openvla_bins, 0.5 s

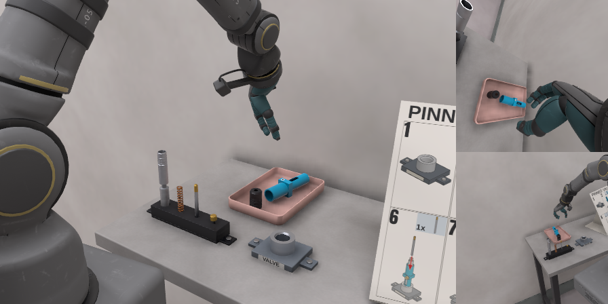R 81 -38 887, 36 89 28, -13 -24 96, 37, tips 13 15 104, 20 64 105, 5 64 105. Base. Camera 1284, -1 -92 -39

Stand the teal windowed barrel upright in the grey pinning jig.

138 151 165 132 58 127 117 128 128 128 128 128 128 128 128 128 128 128 128
